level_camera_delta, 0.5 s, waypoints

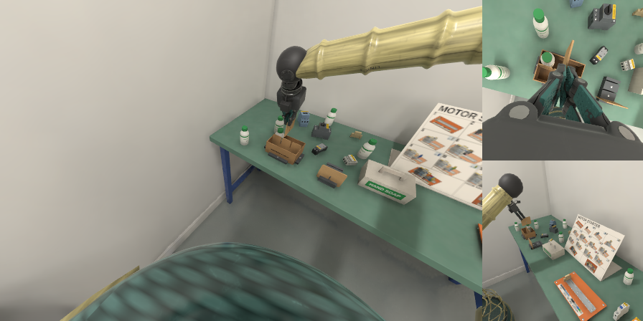R 195 353 562, 24 92 32, 81 -1 -59, 2. Base. Camera 556, 0 73 68, 100 0 0

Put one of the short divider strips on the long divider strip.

R482563506501505501498 B500500500
